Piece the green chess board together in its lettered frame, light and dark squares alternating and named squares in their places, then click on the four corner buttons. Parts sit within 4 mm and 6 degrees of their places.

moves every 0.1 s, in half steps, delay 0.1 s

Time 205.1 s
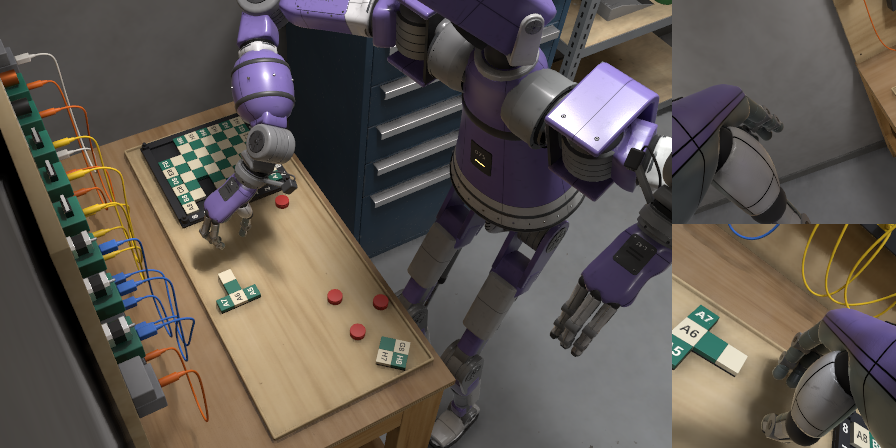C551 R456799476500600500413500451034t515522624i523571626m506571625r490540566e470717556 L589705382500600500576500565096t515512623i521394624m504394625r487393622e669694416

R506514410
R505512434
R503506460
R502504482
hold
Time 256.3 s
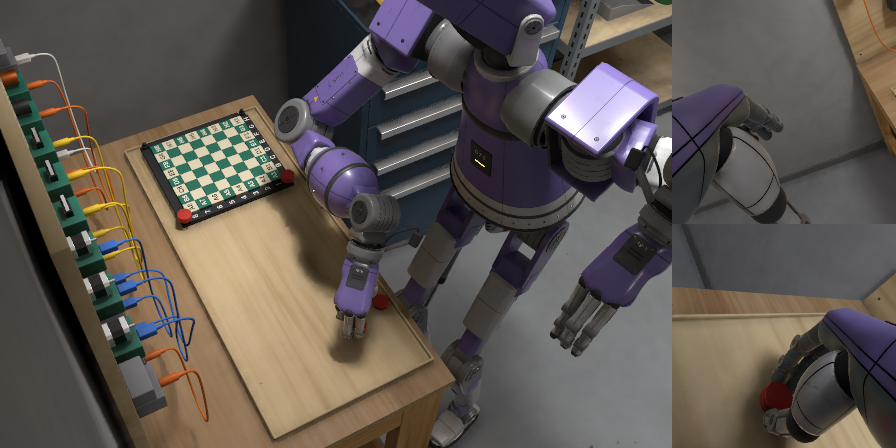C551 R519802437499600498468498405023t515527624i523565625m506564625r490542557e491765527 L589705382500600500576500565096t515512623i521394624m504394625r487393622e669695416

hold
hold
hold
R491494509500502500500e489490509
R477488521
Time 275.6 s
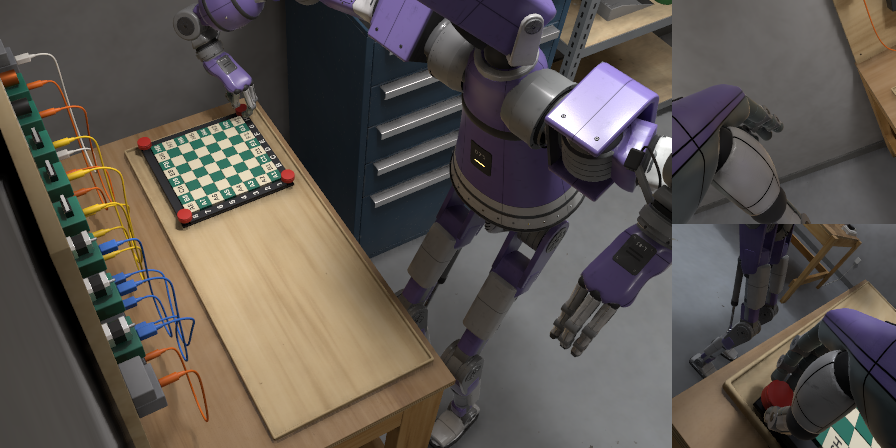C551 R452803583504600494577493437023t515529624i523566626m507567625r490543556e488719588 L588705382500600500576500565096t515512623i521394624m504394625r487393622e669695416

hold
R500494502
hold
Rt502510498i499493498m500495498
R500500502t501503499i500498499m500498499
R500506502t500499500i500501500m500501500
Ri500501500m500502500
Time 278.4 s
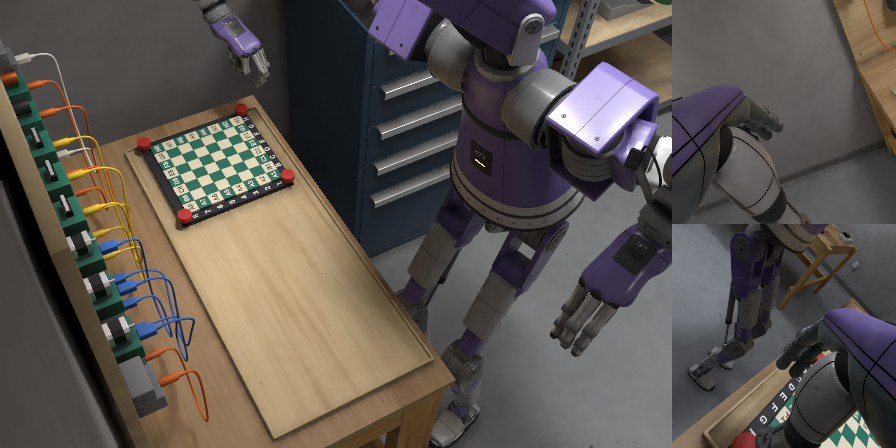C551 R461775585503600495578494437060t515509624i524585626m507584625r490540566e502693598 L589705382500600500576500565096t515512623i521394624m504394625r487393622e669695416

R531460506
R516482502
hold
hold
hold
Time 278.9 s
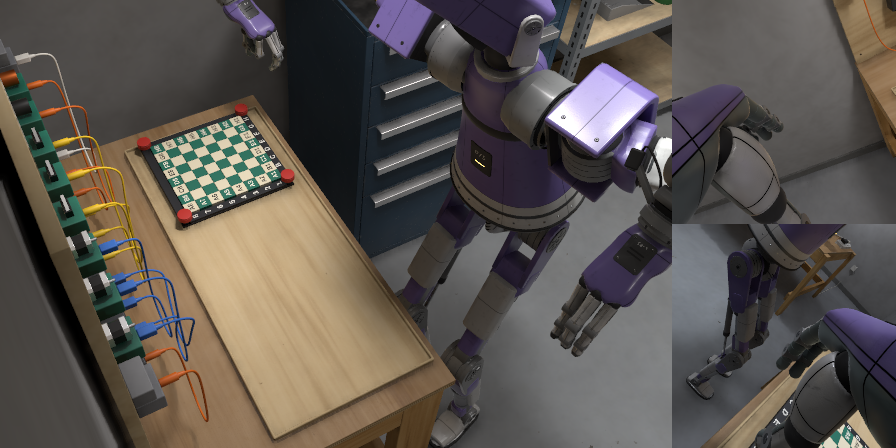C551 R466768585503600494577494437060t515509624i524585626m507584625r490540566e506688600 L589705382500600500576500565096t515512623i521394624m504394625r487393622e669695416

hold
hold
hold
hold
hold
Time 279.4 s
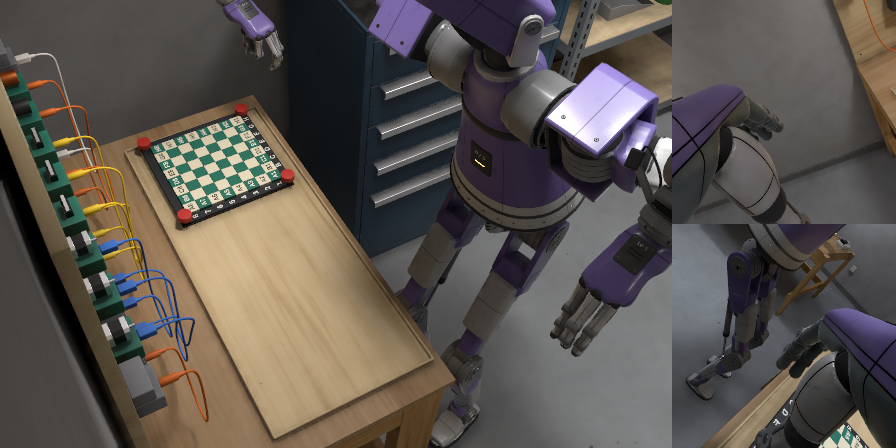C551 R466768585504600494577493437060t515509624i524585626m507584625r490540566e506688600 L589705382500600500576500565096t515512623i521394624m504394625r487393622e669695416

hold
hold
hold
hold
hold
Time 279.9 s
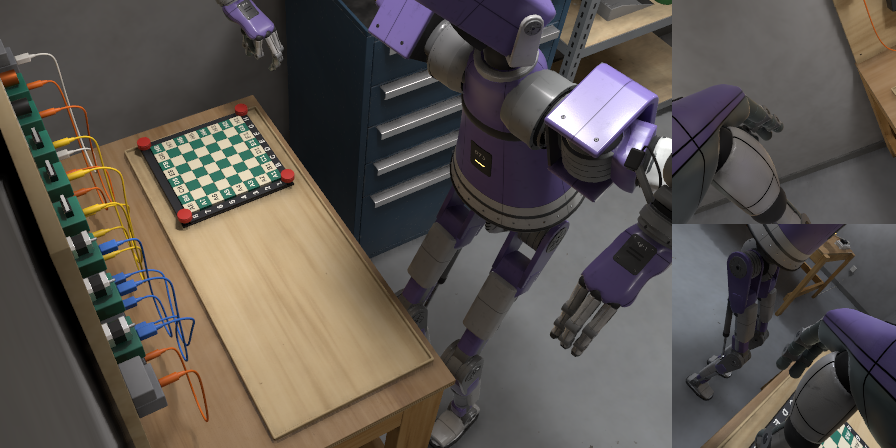C551 R466768585504600494577493437060t515509624i524585626m507584625r490540566e506688600 L589705382500600500576500565096t515512623i521394624m504394625r487393622e669695416

done
